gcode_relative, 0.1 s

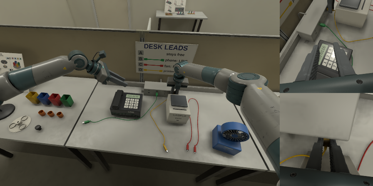R 776 -165 45, 7 0 -100, 0 -100 0, 15. L 650 160 256, 33 -62 -71, -88 -47 0, 33. Base. Camera 131 10 720, 69 8 -72, 11 -99 0

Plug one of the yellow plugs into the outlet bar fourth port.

T1 G91 G1 X0.0 Y0.0 Z0.0 A0.0 B0.0 C0.0 S9.4
